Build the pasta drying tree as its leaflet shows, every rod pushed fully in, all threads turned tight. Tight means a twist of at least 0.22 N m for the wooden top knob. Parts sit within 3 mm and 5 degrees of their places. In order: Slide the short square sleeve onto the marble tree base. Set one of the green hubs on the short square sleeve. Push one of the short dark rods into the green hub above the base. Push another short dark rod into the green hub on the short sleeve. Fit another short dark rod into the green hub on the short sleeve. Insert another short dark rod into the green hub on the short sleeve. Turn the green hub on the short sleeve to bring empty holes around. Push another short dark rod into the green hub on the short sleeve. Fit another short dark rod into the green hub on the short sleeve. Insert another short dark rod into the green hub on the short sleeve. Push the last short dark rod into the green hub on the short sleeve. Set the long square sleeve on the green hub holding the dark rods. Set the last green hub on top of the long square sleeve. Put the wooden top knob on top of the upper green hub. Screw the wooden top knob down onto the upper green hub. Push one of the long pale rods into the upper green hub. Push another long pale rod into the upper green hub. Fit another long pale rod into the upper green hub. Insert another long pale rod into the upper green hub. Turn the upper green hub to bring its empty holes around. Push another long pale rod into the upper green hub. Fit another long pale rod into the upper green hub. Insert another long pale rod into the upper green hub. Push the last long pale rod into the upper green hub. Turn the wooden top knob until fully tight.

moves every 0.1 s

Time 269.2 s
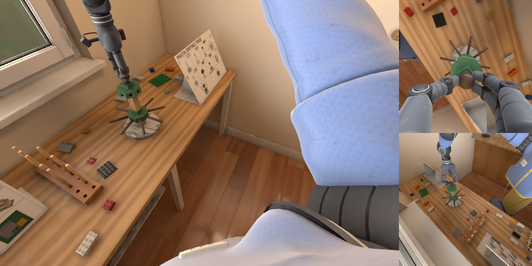C549 R423591409500600501447499585026t500475676i515523678m485524678e528493387

Rt500505498i500495498m500496499
Rt500502500i500498500m500499500e497498499
R499500498500498500500t500499500i500501500m500501500
R499500498500495500500t500498500i500502500m500502500e496492496
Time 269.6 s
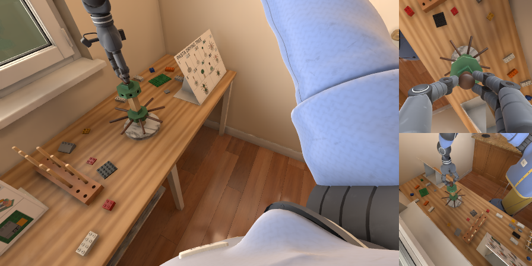C549 R423591409500600501446499584028t500474676i515524678m485525678e527492387

R500500498500492500500t500497500i500503500m500503500e496490495
R500499498500485500500t500496500i500504500m500504500e499498499
R500499498500476500500t500495500i500507500m500506500
R500499500500465500500i500505500
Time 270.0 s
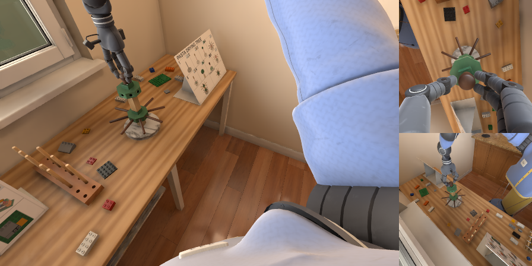C549 R423592409500600501429499570036t500470676i515529678m485529678e528489385

R500498500500456500500t500497500
R500498499500452500500m500501500e499490495
R500498499500450500500
R499498500500451500500
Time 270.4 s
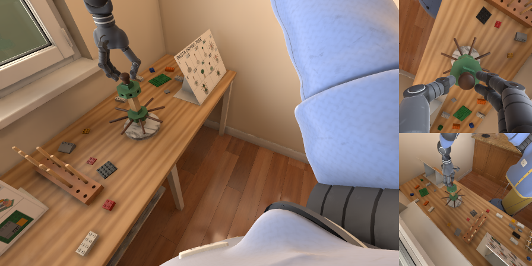C549 R423591410499600501400499497042t500467677i515532678m485532678e528484383

R499499500500451500500e496489493
R499499500500451500500
R500498499500451500500
R500498500500451500500e494487492
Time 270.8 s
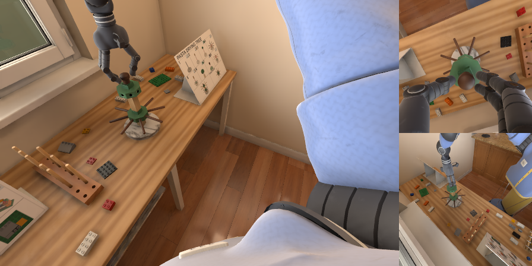C549 R423591410498600500428499430042t500467677i515532678m485532678e527478380

R499498500500451500500
R498498499500451500500
R499499499500451500500e490487489
R499499499500451500500
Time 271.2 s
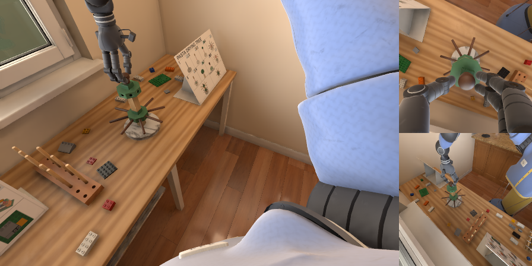C549 R423591410499600499495499400042t500467677i515532678m485532678e524471375

R499498499500450500500
R499498498500449500500e487485487
R499498499500449500500
R498499498500449500500
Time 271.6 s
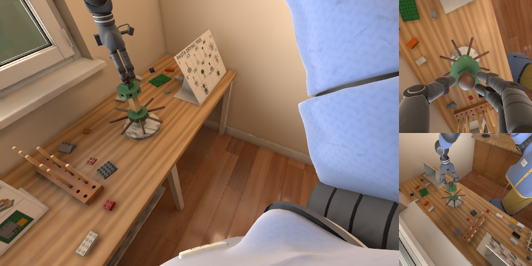C549 R422592410500600498567499425042t500467677i515532678m485532678e519464368

R499499498500448500500e485486483
R499498498500447500500
R499497498500446500500
R499498498500446500500
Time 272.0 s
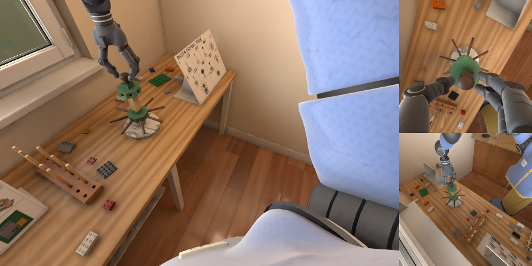C549 R422591410501600499600499498042t500467677i515532678m485532678e513457360

R500499498500448500500e483487481
R500498498500451500500
R500498497499453500500e492496494
R500499498499453500500e499502502
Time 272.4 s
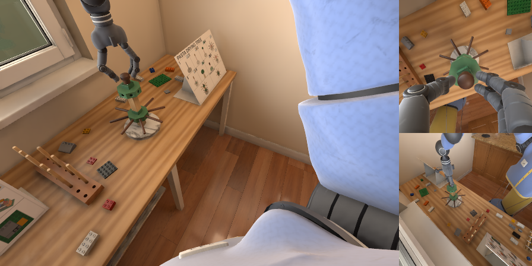C549 R422591410502600499575499566042t500467677i515532678m485532678e508451353

R501500499500453500500e500503503
R500499498500453500500e499502502
R500498497500454500500e499502502
R500499498500466500500e499503502
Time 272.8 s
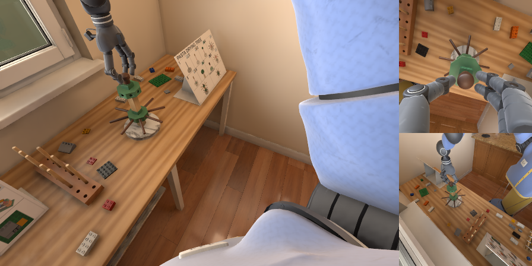C549 R423592409501600501515499599042t500467677i515532678m485532678e508451353

R500499499500485500500
hold
hold
Rt500501500i500499500
R499498498t500505500i500495500m500495500e500506506
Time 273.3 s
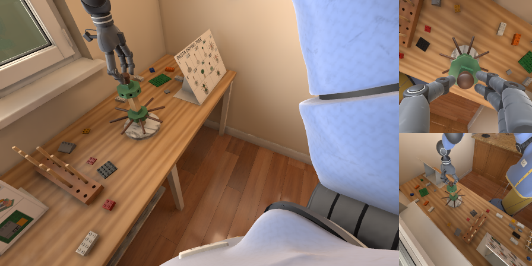C549 R423592409501600501509499600042t500467677i515532678m485532678e508451352

R499498498500502500500e502508509
R500499499500506500500t500505500i500495500e502507509
R500499499500510500500t500505500i500494500m500495500
R499499498500516500500t500499500
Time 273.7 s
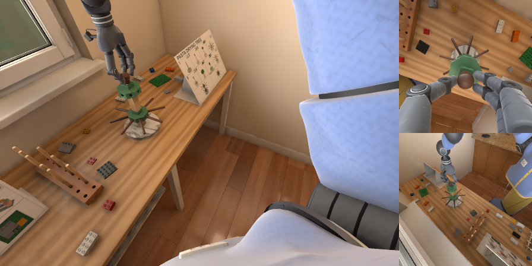C549 R423592409501600500517499599032t500472677i515526678m485526678e510453355

R499499499501525500500t500502499i500498499m500499500
R498499499501538500500t500508497i500495498m500496498
R498499499500549500500t500515495i500492497m500492497
R499499500500553500500t500515495i500491497m500491497
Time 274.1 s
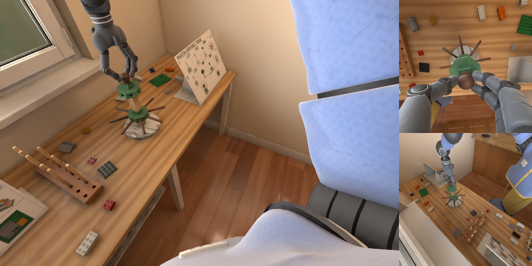C549 R422592409501600500558499582027t500474676i515523678m485524677e514458361

R499499500500554500500t500516495i500489497m500490497
R499499500501553500500
R499499500501552500500t500514495
R500499500500551500500i500490497m500491498e506520516
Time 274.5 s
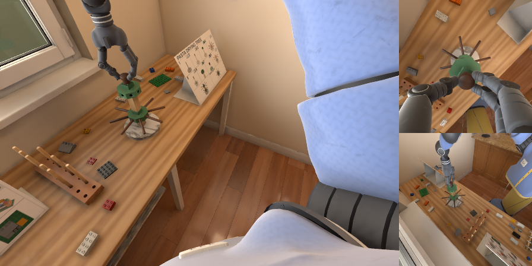C549 R422592410501600499599499514025t500475676i515523678m485523677e519466370

R500499500500551500500t500512496i500491497m500492498
R500499499500551500500i500492497
R500499500501551500500t500511497
R500500499501551500500m500493498e505518513
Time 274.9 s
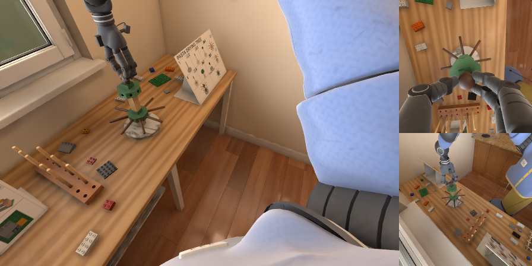C549 R422591410500600498574499433026t500475676i515523677m485523677e523474376

R500500499500550500500i500492498
R500500499500549500500t500510497
R500500499500549500500i500493498
R500500498500549500500t500509497m500493498e503515509
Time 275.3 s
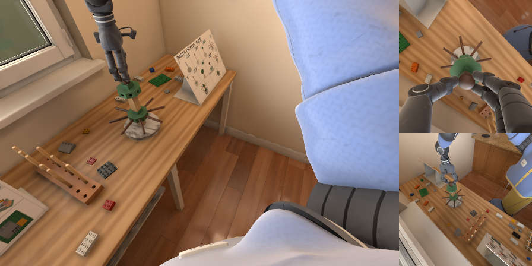C549 R422591410499600498517499401026t500475676i515523678m485524677e527481381

R500500498501548500500
R500500498501548499500t500508497
R500500498500549500500
R500500498500549500500e501515508
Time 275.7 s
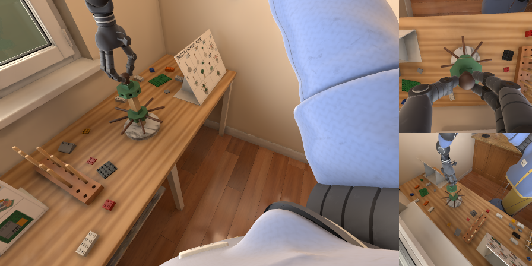C549 R423592410498600500438499422026t500475676i515523678m485524677e529487385

R500500498500548500500
R499500497501547500500
R499500497501546500500t500510497e498512505
R499500498500545500500
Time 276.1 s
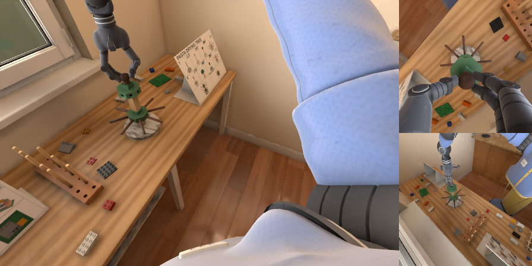C549 R423592410498600501402498482026t500475676i515523677m485523677e529492387

R499500498500544500500i500492498m500492498e495504501
R499500498500543499500e494500499
R499500497501543499500e494493496
R499500498501544500500m500493498e495496497
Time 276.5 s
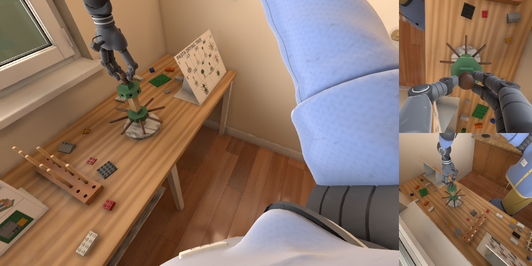C549 R423592410500600502412499547026t500475676i515523677m485523677e528492387

R499500498500547500500
R499500498500539500500
R499500498500520500500
hold
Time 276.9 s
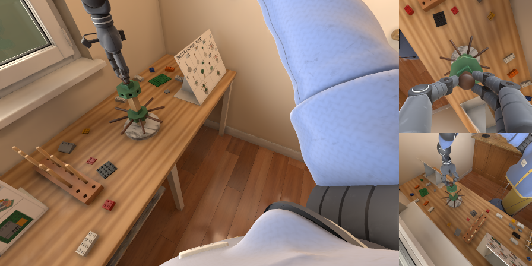C549 R423591409501600501447499585026t500475676i515523678m485523677e527494387

hold
R499499498500500500500
hold
hold
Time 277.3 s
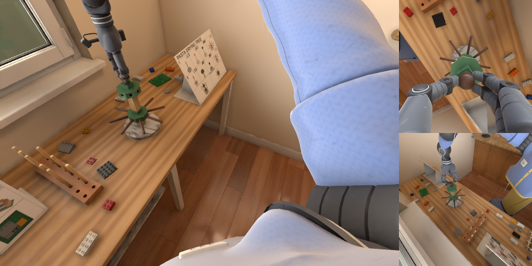C549 R423591409500600501448499586026t500475676i515523678m485523677e527494388

hold
R499499498500500500500
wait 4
R499499498500498500500t500505499i500497499m500496499e498498499
R499500498500496500500t500499500i500499500m500499500e497494497
R499500498500495500500t500499500i500501500m500502500e497492496
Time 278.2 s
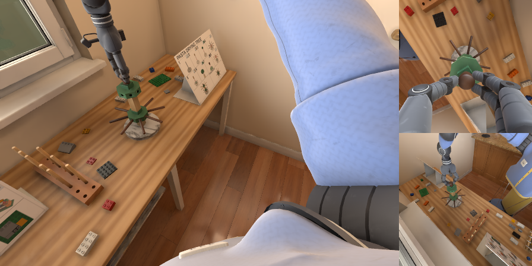C549 R423592409500600501446499584027t500474676i515524678m485524677e527492387

R500500498500493500500t500497500i500503500m500503500e498494497
R500500499500484500500t500496500i500504500m500504500e499501500
R500499499500475500500t500494500i500507500m500506500
R500498499500464500500
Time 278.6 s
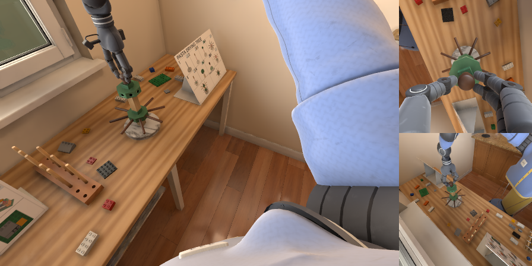C549 R423592409500600501432499573034t500471676i515527678m485527678e527490386

R500497499500455500500
R500499499500452500500e499490495
R500499500500451500500
R500498500500451500500
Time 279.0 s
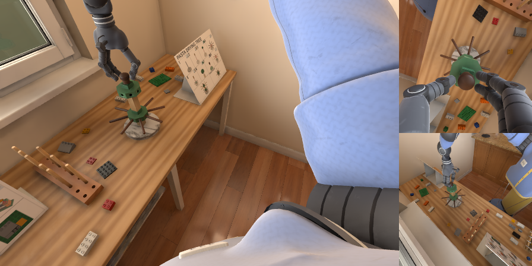C549 R423591410499600501400499505042t500467676i515532678m485531678e528485383

R500499500500451500500e497489494
R500499500500451500500
R499497500500451500500
R499498500500451500500e494487492
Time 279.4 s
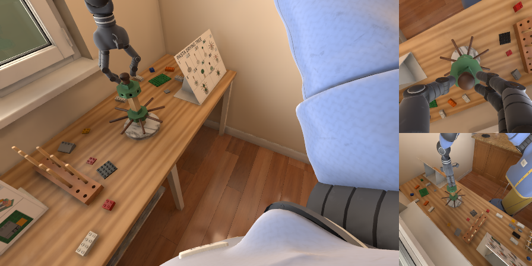C549 R423592410498600500418499443042t500467676i515532678m485532678e527480380

R499498500500451500500
R499499499500451500500
R499499499500451500500e490487489
R499499499500451500500
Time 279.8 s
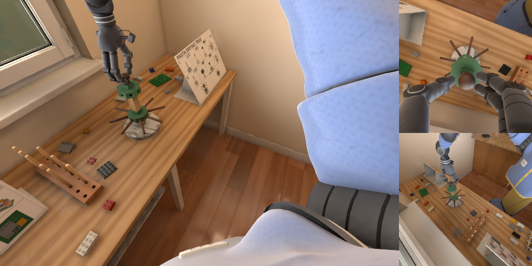C549 R423592410498600499488499401042t500467676i515532678m485532678e524473376

R499498498500450500500
R499498498500449500500e487485487
R499498499500449500500
R499498498500449500500
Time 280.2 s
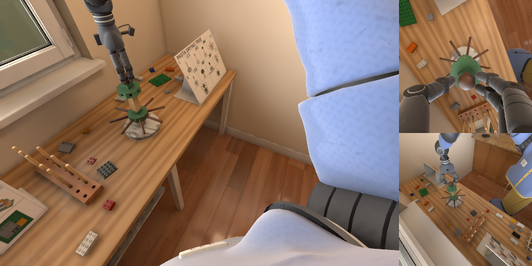C549 R422592410500600498561498420042t500467676i515532678m485532678e519465369

R499499498500449500500e485486484
R499499498500449500500
R499498498500448500500
R500498498500447500500
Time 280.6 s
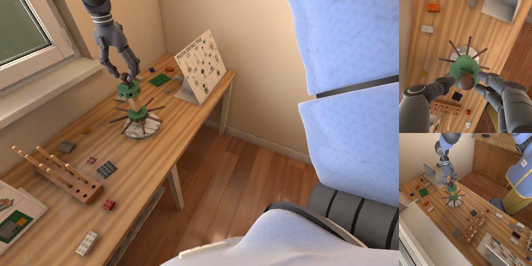C549 R422592410501600498597499477042t500467676i515532678m485532678e513458361

R500498498500448500500e484486481
R500498498500450500500
R500498498500452500500e489493488
R500499498500453500500e495499497
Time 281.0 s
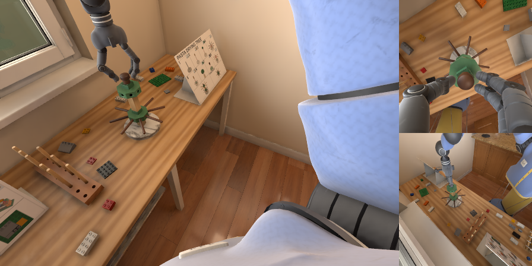C549 R422591410502600500580499560042t500467676i515532678m485532678e508452353

R501499499499454500500e498501501
R500499498499453500500e499502502
R500499498500453500500e500502502
R500498498500466500500e499502502
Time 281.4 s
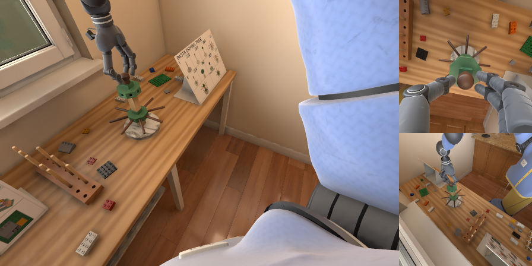C549 R423592409501600500521499598042t500467676i515532678m485532678e508451352

R500498498500485500500
hold
hold
R499499499
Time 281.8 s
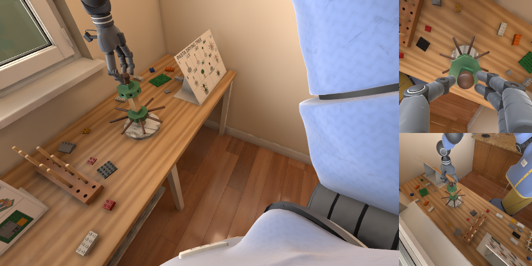C549 R423592409501600501508499600042t500467676i515532678m485532678e508451352

R499499499500501500500t500505500i500495500m500492500e500507507
R499499498500503500500m500491500e503508509
R500499498500506500500t500505500m500496500e502508508
R500498499501509500500t500505500i500495500m500496500
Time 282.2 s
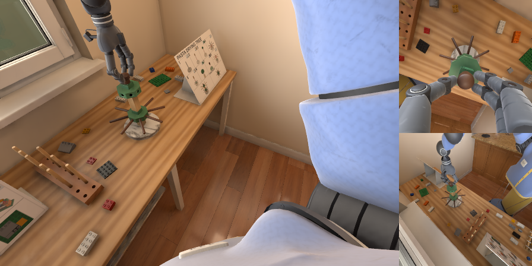C549 R423592409501600500515499599032t500472677i515527678m485525678e509452354

R499498499501516500500t500499500
R499498499500526500500t500502499i500499500m500499500
R498499499500538500500t500508498i500497499m500496499
R498500499500548500500t500514495i500493497m500492497
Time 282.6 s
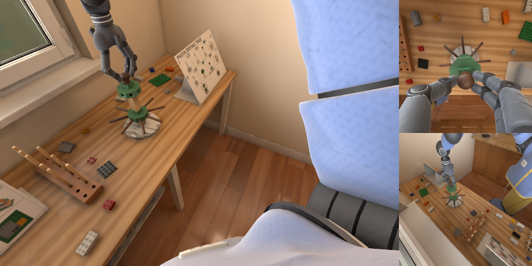C549 R422591409501600500558499582027t500474676i515524677m485523678e512455359

R499500500500553500500t500516494i500490496m500489496
R499499500501554500500t500514495i500491497m500489496
R499499500501553500500t500515496i500491498m500488497
R499499500500552500500t500515495
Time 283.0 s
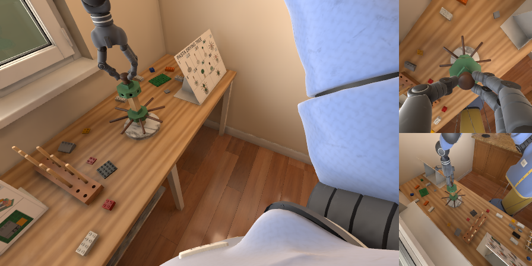C549 R422591410501600499597499524025t500475676i515523677m485523677e518464368

R499499500500551500500m500488496e506519517
R500500500501551500500t500512496i500492498m500489497
R500500500501551500500t500511496i500493498
R500500500500550500500m500490497
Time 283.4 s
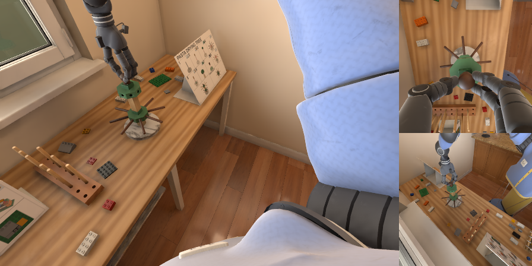C549 R422592410500600498580499441025t500475676i515523677m485523678e522472375

R500500500500549500500t500510497i500494498e505519513
R500500499500549500500m500491497
R500500499501549500500t500509497
R500500499501548500500e504517510
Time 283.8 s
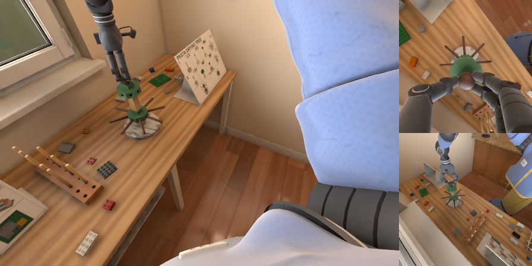C549 R422592410499600499519499402026t500475676i515523677m485523678e526479380

R500500499500548500500
R500500498500549500500
R500500498501549500500e502516509
R500500498501549500500
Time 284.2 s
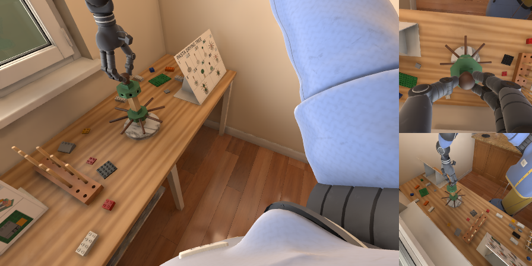C549 R423591410498600500447499415026t500475676i515523677m485523678e528485384

R499500498500549500500e500514507
R499500498500548500500
R499500498501547500500
R499500498501546500500e498513506
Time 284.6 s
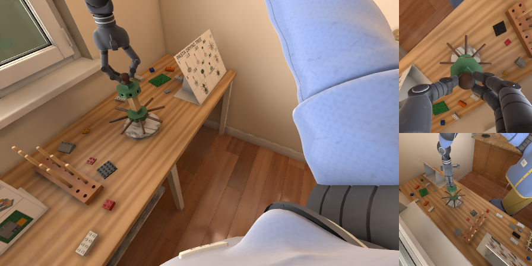C549 R423592410498600501404499472026t500475676i515523677m485523677e529491387

R499500498500545500500
R499500498500544500500e496505502
R499500498500543500500e495502500
R499500497501543500500t500511496m500490497e494494496
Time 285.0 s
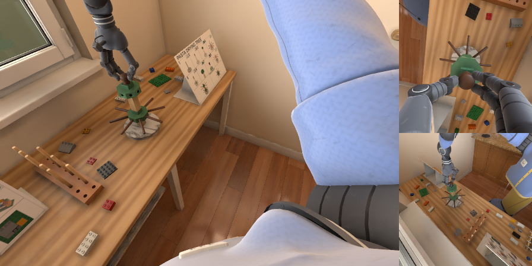C549 R423592410499600501407499538025t500475676i515523677m485523677e529493388

R499500498501544500500e494495497
R498500498500546500500
R498500498500541500500e496510504
R499500498500522500500
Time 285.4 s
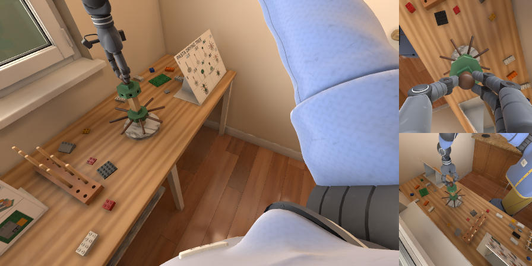C549 R423592409501600501446499584025t500475676i515523677m485523677e527493387

R499500498500506500500i500493498
Rt500512496
hold
R500499499500500500500
hold
hold
R499499498
R500499499500500500500
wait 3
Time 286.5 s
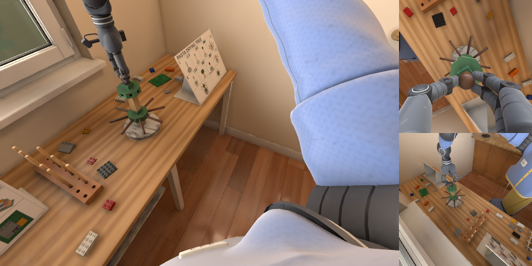C549 R423592409500600501448499586025t500475676i515523677m485523677e528494388

R499499498500499500500t500509497i500495499m500491498e497498499
R499500498501497500500t500504499i500498500m500497499e496492496
R499500498501495500500t500499500i500501500m500501500e496492496
R500500499500492500500t500498500i500502500m500502500
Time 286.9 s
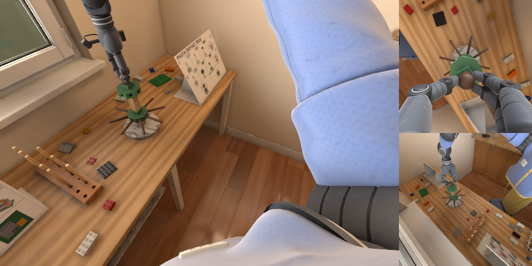C549 R423592409500600502445499583027t500474676i515524677m485524678e527490386

R500500499500484500500t500497500i500503500m500503500
R500500499500475499500t500496500i500504500m500504500
R500498499500464499500t500495500i500506500m500506500
R500498499500455500500
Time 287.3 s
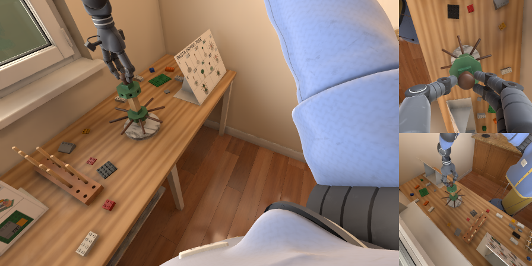C549 R423592410500600502418499557036t500470676i515528677m485528678e527488385

R500498499499452500500e501492496
R500498500499451500500i500501501
R499498500500451500500e498488493
R499499499500451500500
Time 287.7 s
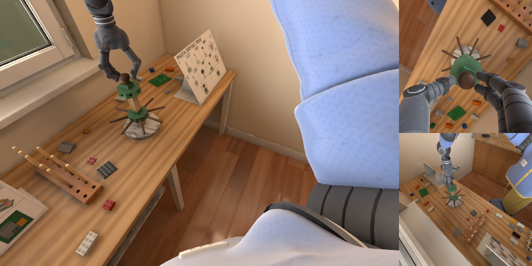C549 R423592410499600501400499496041t500467676i515531678m485531678e528483382

R499498499500451500500
R500499500500451500500e495488493
R500499500500451500500
R499498499500451500500
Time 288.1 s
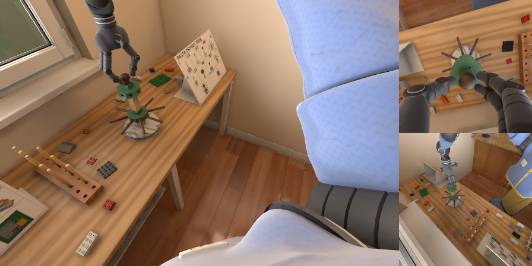C549 R423592410498600500437499423041t500467676i515531678m485531678e526477379

R499499499500451500500e491487490
R498498499500451500500
R498498499500451500500
R498498499500450500500e488486488
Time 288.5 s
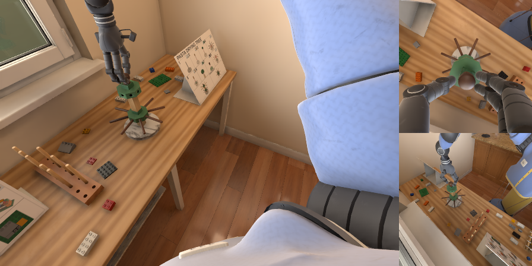C549 R422592411499600499506499400041t500467676i515531678m485531678e523471374

R499499499500449500500
R499498498500449500500
R499499497500448500500e485486484
R499498498500448500500
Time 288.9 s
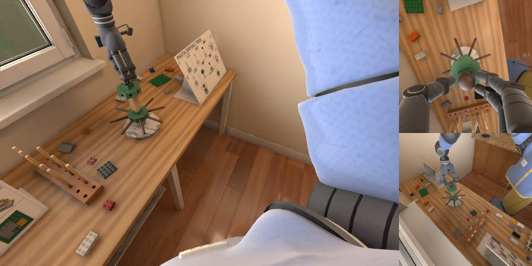C549 R422592410500600498575499434041t500467676i515531678m485531678e517463367

R499498498500447500500
R499498498500446500500e484485482
R500498498500446500500
R500498498500448500500
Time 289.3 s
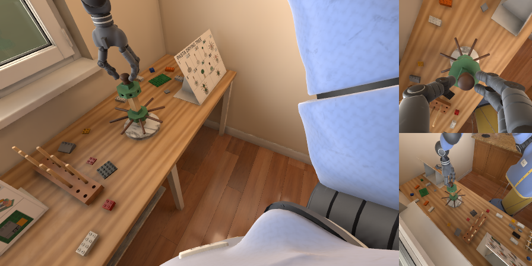C549 R422592410501600499600499510041t500467676i515531678m485531678e511455358

R500498498500451500500
R500499498500453500500e491496492
R500498498500453500500e497501499
R501499498499453500500e499503502
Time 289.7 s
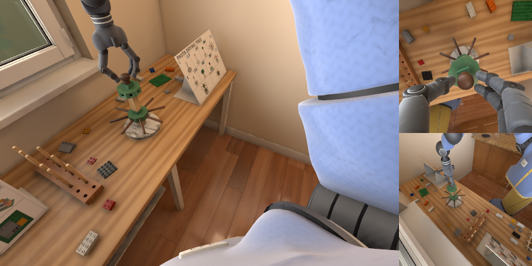C549 R422592410502600500567499574041t500467676i515531678m485531678e508451353

R501499498499453500500e499502502
R500499498500454500500e499502503
R499499498500468500500e498503503
R500499498500487499500
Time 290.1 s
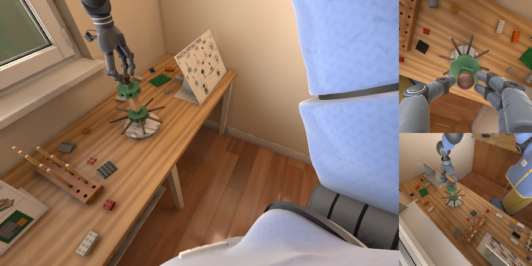C549 R423592409501600501514499599041t500467676i515531678m485531678e508451353

R500499499
hold
Rt500501501i500498500m500499501
Rt500504501i500495500m500496501e502506507
